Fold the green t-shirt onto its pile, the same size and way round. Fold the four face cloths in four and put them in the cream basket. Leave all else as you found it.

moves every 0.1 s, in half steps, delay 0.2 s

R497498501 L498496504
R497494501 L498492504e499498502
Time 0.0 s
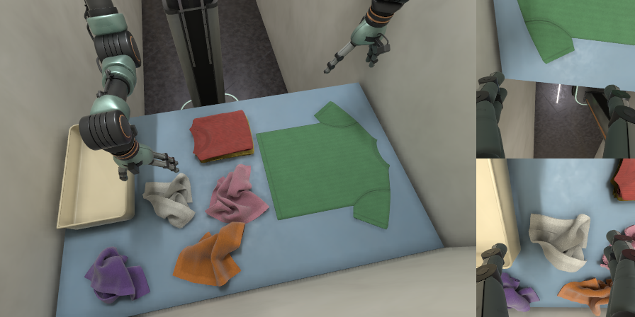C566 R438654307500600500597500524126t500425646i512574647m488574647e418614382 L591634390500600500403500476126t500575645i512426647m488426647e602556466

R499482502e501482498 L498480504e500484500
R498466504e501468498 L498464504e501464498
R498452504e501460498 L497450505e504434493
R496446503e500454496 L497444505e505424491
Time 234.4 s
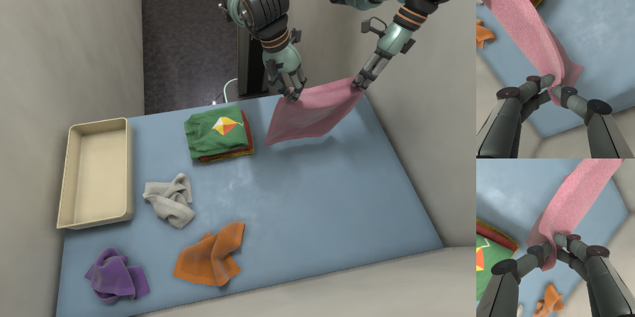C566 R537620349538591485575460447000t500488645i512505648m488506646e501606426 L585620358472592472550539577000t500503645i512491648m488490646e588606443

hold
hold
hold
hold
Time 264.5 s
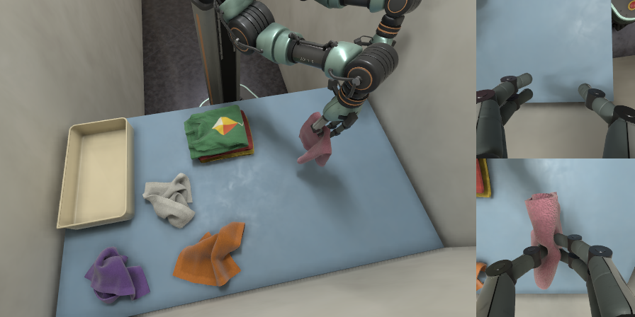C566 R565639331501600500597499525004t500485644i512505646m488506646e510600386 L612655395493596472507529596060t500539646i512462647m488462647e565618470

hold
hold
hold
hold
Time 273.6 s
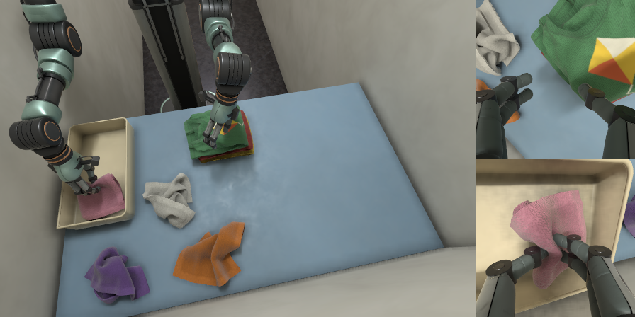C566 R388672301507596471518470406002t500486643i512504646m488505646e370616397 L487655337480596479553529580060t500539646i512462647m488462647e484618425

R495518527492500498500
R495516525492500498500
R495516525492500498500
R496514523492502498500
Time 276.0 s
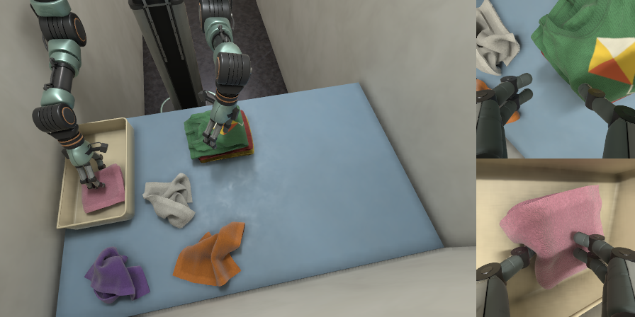C566 R386680311511591459517458411047t500467646i512531647m488531647e366621414 L487655337480596479553529580060t500539646i512462647m488462647e484618425

R499494506
R499494506t500501500
R499494506
R498492508
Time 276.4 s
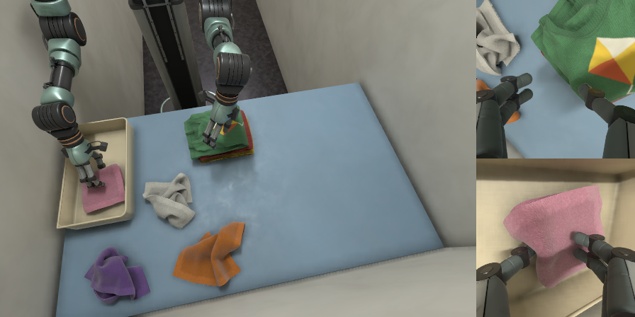C566 R386680312511591459517458411047t500467646i512531647m488531647e365621414 L487655337480596479553529580060t500539646i512462647m488462647e484618425

R499488511
R499484515
R497482519
R498480517
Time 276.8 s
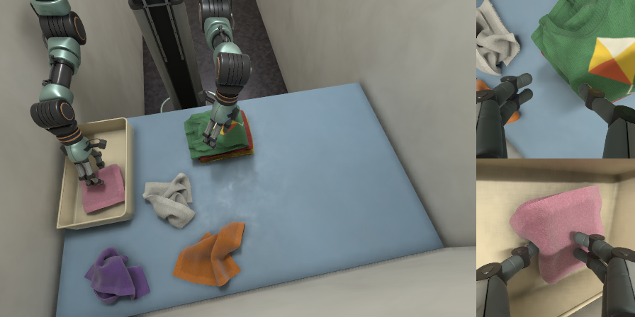C566 R385678314511590459517458411046t500468646i512531647m488531647e365622416 L487655337480596479553529580060t500539646i512462647m488462647e484618425

R498478512
R499474506505500503500
R501470503510500503500
R502462501512500502500
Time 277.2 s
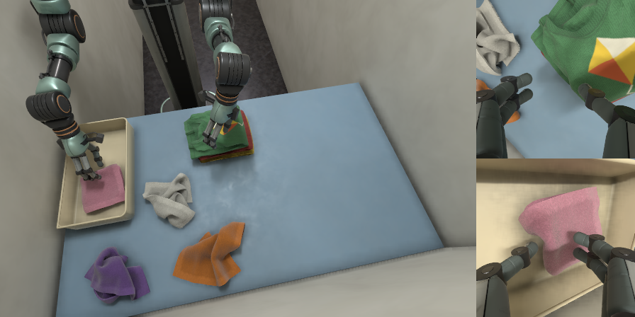C566 R385674317510591459517458411046t500468646i512531647m488531647e363622419 L487655337480596479553529580060t500539646i512462647m488462647e484618425

R501458503512500502500
R499452502510500503500
R500448500510500503500
R500444500511500504500
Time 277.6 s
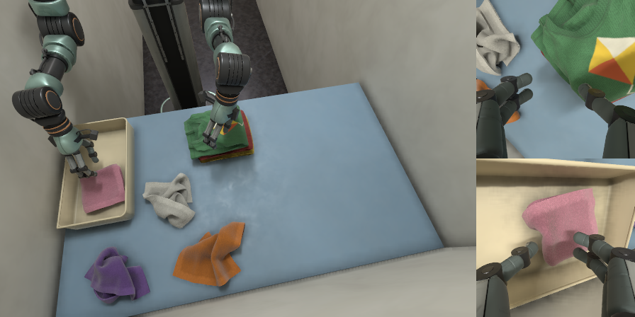C566 R385666317509594467518466408046t500468646i512531647m488531647e364621414 L487655337480596479553529580060t500539646i512462647m488462647e484618425

R500444500512500502500
R502464501
hold
R501496503
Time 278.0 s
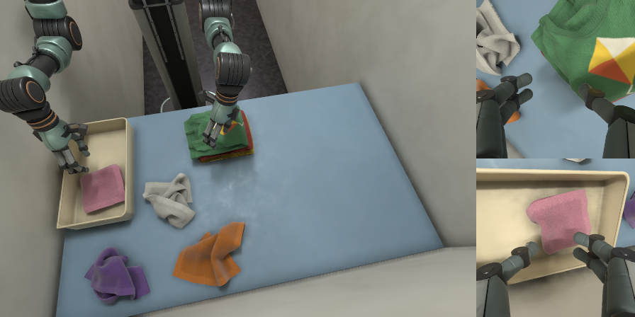C566 R385655317507596474518474405046t500468646i512531647m488531647e365620408 L487655337480596479553529580060t500539646i512462647m488462647e484618425

hold
R499498502 B500500501
B499500511
B497501526
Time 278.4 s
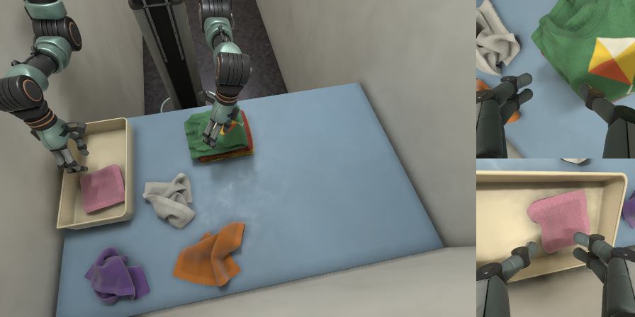C566 R385655317507597475518474405046t500468646i512531647m488531647e365619407 L487655337480596479553529580060t500539646i512462647m488462647e484618425

B496502536
B496502531
B498501517
hold
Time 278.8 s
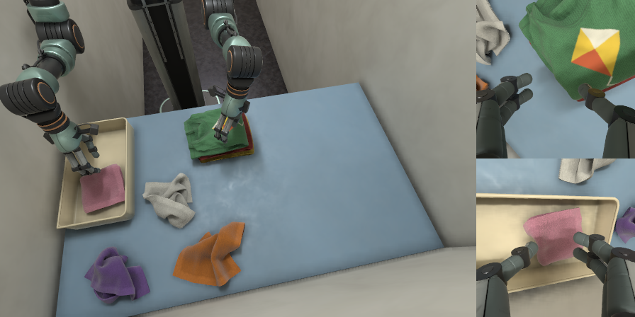C566 R396655315509597475525474407046t500468646i512531647m488531647e368619404 L496655343482596477547529584060t500539646i512462647m488462647e486618430

R496500498500500500500
hold
hold
hold
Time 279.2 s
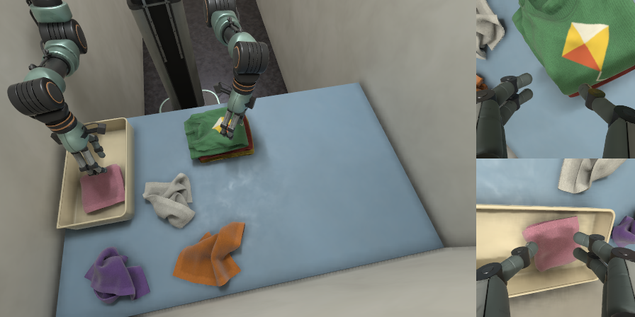C566 R399655315509597475527474407046t500468646i512531647m488531647e371619403 L498655345482596477545529585060t500539646i512462647m488462647e487618432

hold
hold
hold
R519500499501488503500
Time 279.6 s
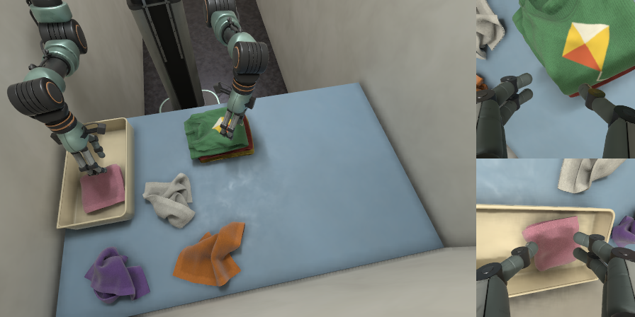C566 R399655315509597475527474407046t500468646i512531647m488531647e370619403 L498655345482596477545529584060t500539646i512462647m488462647e487618432

R539500496503474506500
R549500495505468507500
R547502494505468507500
R541504495503470506500
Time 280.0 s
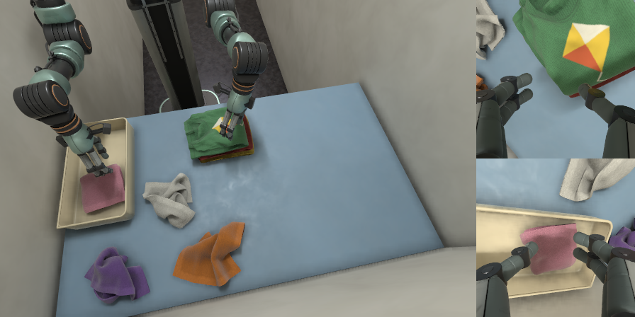C566 R404655314509597478539476411046t500468646i512531647m488531647e375619402 L498655345482596477545529585060t500539646i512462647m488462647e487618432

R539506496503470506500
R537508495503470506500
R535510494504470505500
R533510493505468507500
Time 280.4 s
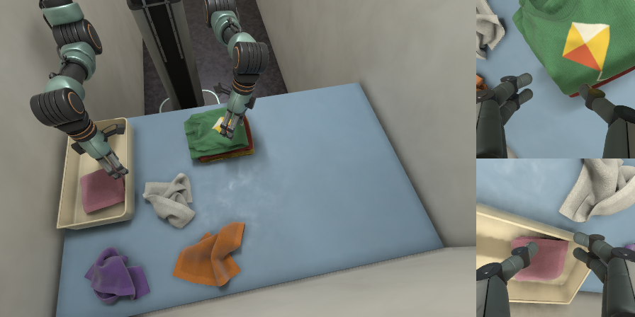C566 R413657313508598483559482421046t500468646i512531647m488531647e384617398 L498655345482596477545529585060t500539646i512462647m488462647e487618432

R532510492503468506500
R529512493503470506500
R527514497503472506500
R525516496503474506500
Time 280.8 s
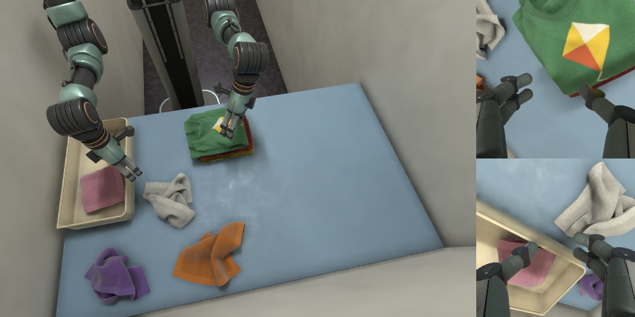C566 R420660311507599488576487437046t500468646i512531647m488531647e391614394 L499655345482596477545529585060t500539646i512462647m488462647e487618432

R523518495503478504500
R522522494502480505500
R519526494502480505500
R519530494502480505500
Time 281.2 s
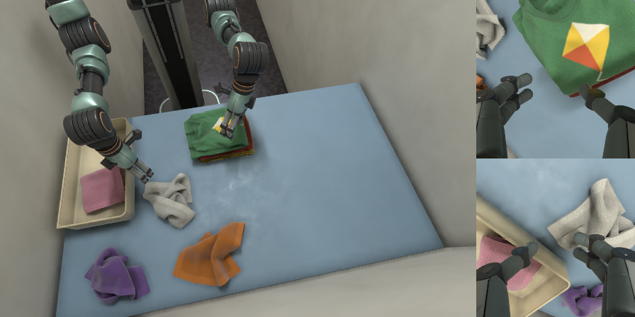C566 R425664310505600492587492451046t500468646i512531647m488531647e396611390 L498655345482596477545529585060t500539646i512462647m488462647e487618432

R517532493500482504500
R517536493500480504500
R512534495503482504500
R505520498501490503500
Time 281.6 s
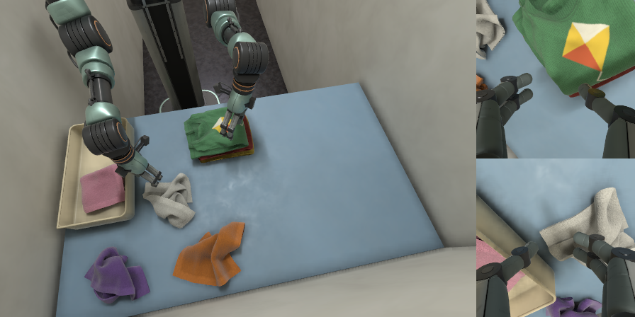C566 R429671308502600494593496465046t500468646i512531647m488531647e399608387 L498655345482596477545529585060t500539646i512462647m488462647e487618432

hold
hold
hold
R499508502
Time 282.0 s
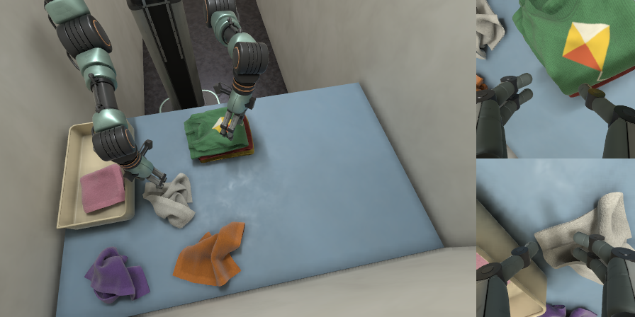C566 R430675307500600494596498471046t500468646i512531647m488531647e400606384 L498655344482596477545529585060t500539646i512462647m488462647e487618432

R500520500501502498500
R499526497503504499500
R497524496
R499522497500504500500
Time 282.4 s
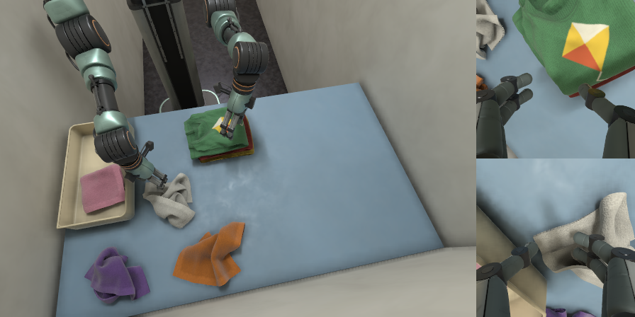C566 R431678307501600495595498470046t500468646i512531647m488531647e400605383 L498655345482596477545529585060t500539646i512462647m488462647e487618432

R499524502500504500500
R498522499500504500500
R497522501
R499512502501502498500
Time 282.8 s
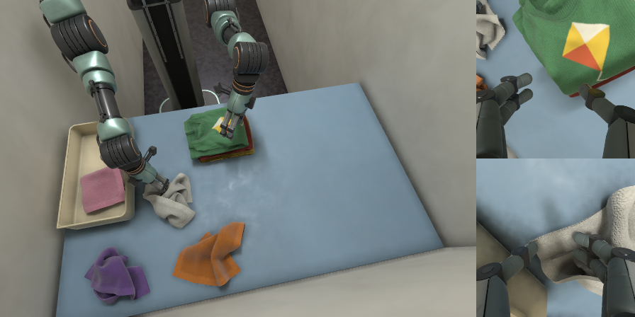C566 R430684306500600496594498467046t500468646i512531647m488531647e400603380 L498655345482596477545529585060t500539646i512462647m488462647e487618432

R499504502
hold
hold
hold
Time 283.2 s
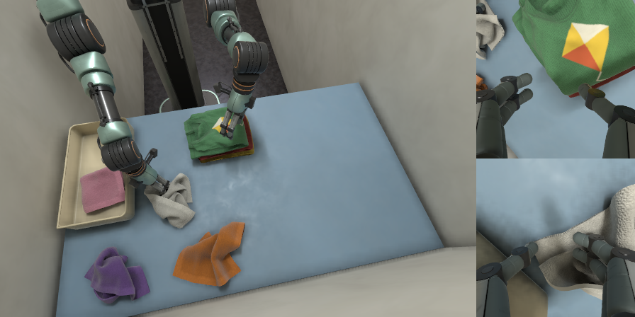C566 R430686306501600496594498466045t500468646i512530646m488530646e400601378 L498655345482596477545529584060t500539646i512462647m488462647e487618432

Rt500505499i500496500m500497500
R500502504t500505500m500496500
R501502503t500505500i500495500m500496500
Rt500504500i500495500m500496500
Rt500505500m500496500
R500502504t500505500i500496500m500496500
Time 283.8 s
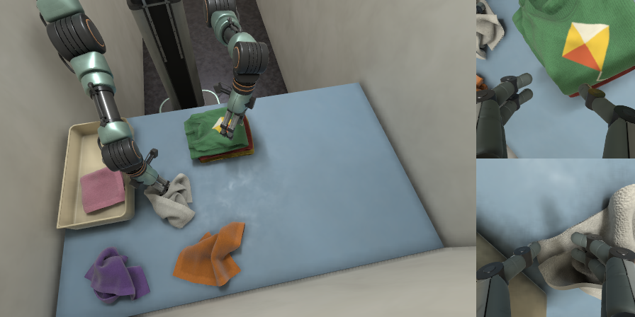C566 R431686306501600496594497466039t500472645i512527646m488528646e400600377 L499655345482596477545529585060t500539646i512462647m488462647e487618432

Rt500505500i500496500
Rt500505500i500496500m500496500
Rt500505500i500496500
Rt500505500i500496500m500496500
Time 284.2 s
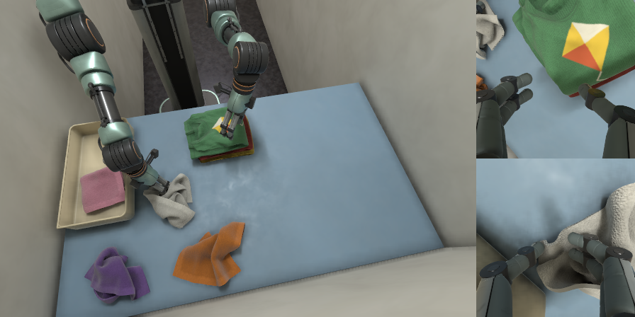C566 R431686306501600496594497466030t500477645i512523646m488525646e401600377 L499655345482596477545529585060t500539646i512462647m488462647e487618432

R500502504t500505500i500496500
Rt500505500i500496500m500496500
Rt500505500i500496500m500497501
Rt500505500i500496500m500497501
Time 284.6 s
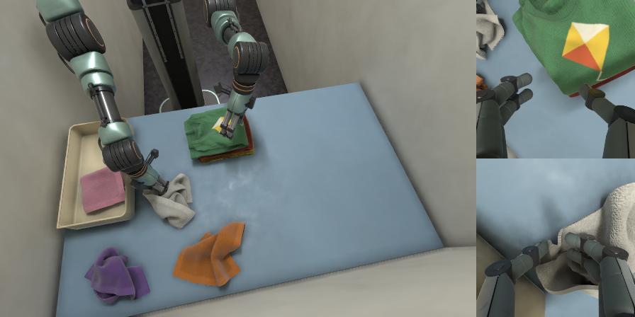C566 R431686305501600496594497466021t500483645i512519646m488522646e401600377 L499655345482596477545529585060t500539646i512462647m488462647e487618432

Rt500505500i500496500m500497500
Rt500505500i500496500m500496500
Rt500505500i500496500m500495500
Rt500505500i500496500
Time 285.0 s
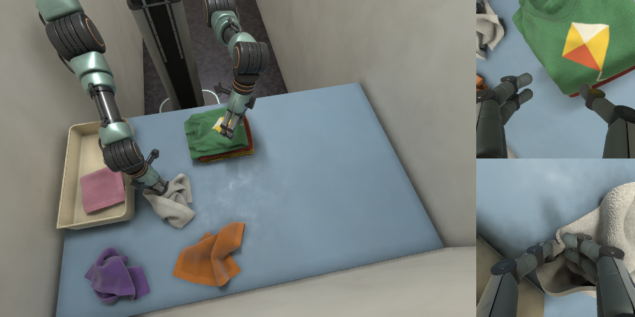C566 R432686305501600496594497466012t500488645i512516646m488519646e401599376 L499655345482596477545529585060t500539646i512462647m488462647e487618432

Rt500505500i500495500m500496500
Rt500506500i500495500m500495500
Rt500502499i500494499
Ri500498499m500495500
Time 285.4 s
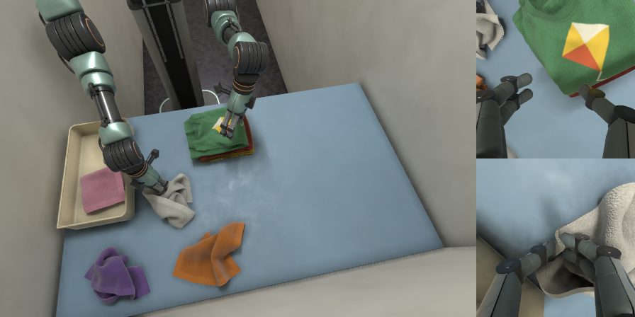C566 R432685305501600496594497466006t500492646i512514647m488516647e401599376 L499655345482596477545529584060t500539646i512462647m488462647e487618432

Rm500494500
Rm500494499
Rt500507497i500494498m500495498
Rt500519490i500485494m500487494
Rt500528483i500477490m500479490
Rt500530481i500475488m500477489
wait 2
R495488509
R496470511500502500500
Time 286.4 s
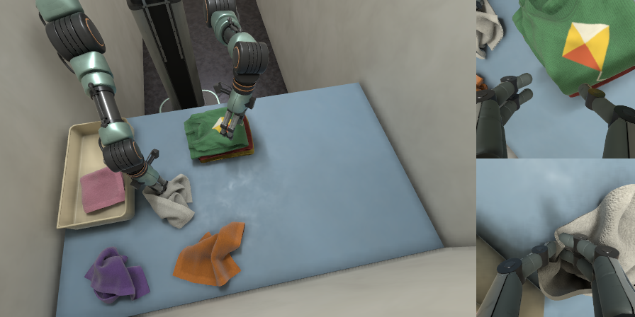C566 R432686305501600496594497466002t500494645i512512647m488512646e401599376 L499655345482596477545529585060t500539646i512462647m488462647e487618432

R496460511499502497500
R494458511499502497500
R492462510501502498500
R493464508501502498500
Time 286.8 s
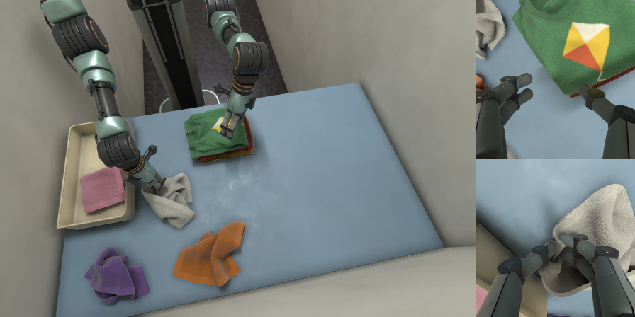C566 R431680307502600496594496465001t500494645i512512647m488512646e400604381 L498655344482596477545529585060t500539646i512462647m488462647e487618432

R493466508499502497500
R492468510500504496500
R489470508500506496500
R485470507500506496500
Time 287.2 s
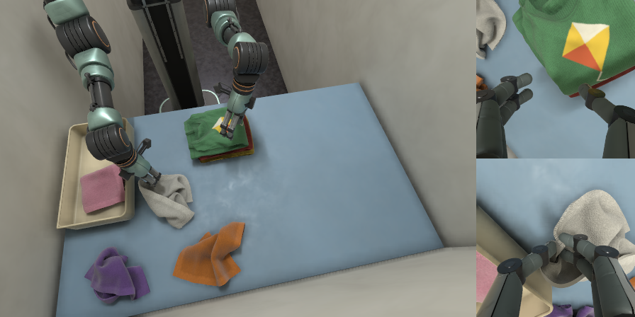C566 R430673308504600495593495464001t500494645i512512647m488512646e399607385 L498655345482596477545529585060t500539646i512462647m488462647e487618432

R478470506498506495500
R473472503498506495500
R467476502498508495500
R462476502498508495500
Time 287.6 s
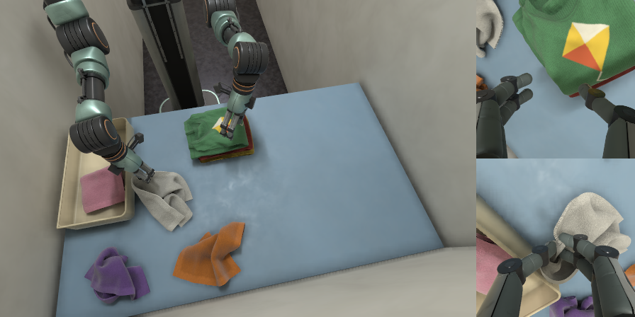C566 R426667309508600495591491460001t500494645i512512647m488512646e396609388 L498655345482596477545529585060t500539646i512462647m488462647e487618432

R460478503498506495500
R461478501498506495500
R474488502
R490494501
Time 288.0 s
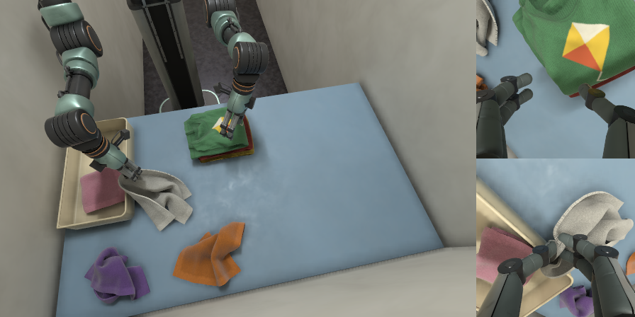C566 R418662309511599493588487455000t500495645i512511646m488512646e389612389 L498655345482596477545529585060t500539646i512462647m488462647e487618432

hold
hold
hold
hold
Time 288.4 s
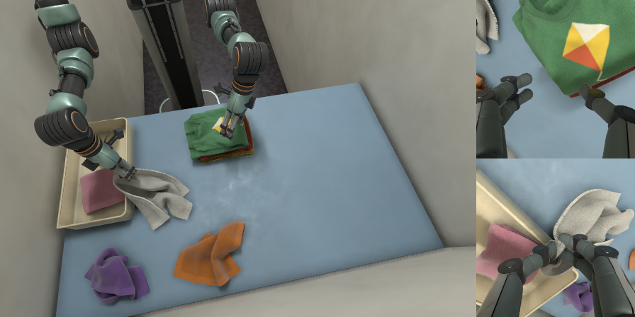C566 R416661309512599493588486454000t500495645i512511646m488512646e386613389 L498655345482596477545529585060t500539646i512462647m488462647e487618432

R494502499504502489500
R489506496505504478500
R483506493506504476500
R485506494506504476500
